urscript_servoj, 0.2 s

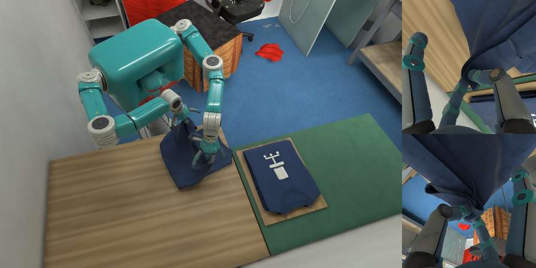R joints 97 40 -81 114 -84 64 110, 372 -7 185, 3 30 -95, -96 29 6, 0, tips 0 -4 121, 75 0 122, 0 7 125, -76 0 122. L joints 97 8 -75 40 -88 67 -147, 613 -79 189, 27 -29 -92, -90 26 -34, 0, tips 0 8 120, 75 0 122, 0 -5 124, -75 0 122. Torso joints 414. Base. Camera 891 -383 1132, -37 34 -86, 68 74 0
servoj([1.6917, 0.7045, -1.4065, 1.9840, -1.4713, 1.1194, 1.9230]) # right
rq_move(255) # right
set_thumb([0.000, -0.004, 0.121]) # right
set_index([0.075, 0.000, 0.122]) # right
set_middle([0.000, 0.007, 0.125]) # right
set_ring([-0.076, 0.000, 0.122]) # right
servoj([1.6986, 0.1394, -1.3016, 0.6916, -1.5352, 1.1658, -2.5692]) # left
rq_move(255) # left
set_thumb([0.000, 0.008, 0.120]) # left
set_index([0.075, 0.000, 0.122]) # left
set_middle([0.000, -0.005, 0.124]) # left
set_ring([-0.075, 0.000, 0.122]) # left
set_torso([0.414])
set_base([0.000, 0.000, 0.0000])

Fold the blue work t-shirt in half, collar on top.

servoj([1.6917, 0.6920, -1.4036, 1.9572, -1.4616, 1.1243, 1.8960]) # right
set_thumb([0.000, 0.023, 0.097]) # right
set_middle([0.000, -0.035, 0.076]) # right
servoj([1.6930, 0.1515, -1.3019, 0.6935, -1.5376, 1.1580, -2.5652]) # left
set_thumb([0.000, -0.017, 0.099]) # left
set_middle([0.000, 0.036, 0.076]) # left
set_ring([-0.076, 0.000, 0.122]) # left
set_base([-0.003, 0.001, -0.0123])
